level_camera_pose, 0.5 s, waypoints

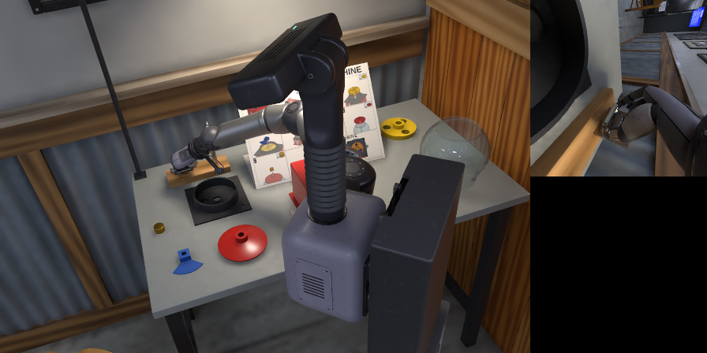R -352 905 1232, -18 79 59, -96 0 -29, 25, tips 13 15 104, 13 67 105, 5 38 53, -9 36 47. Base. Camera 1715, -7 61 79, 99 11 0
R412726558482579559404500471025t500500500i500500500m500500500r500500500 B500500500

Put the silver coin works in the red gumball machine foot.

R442689544473576559409500459010t503528491i503471492r500501500
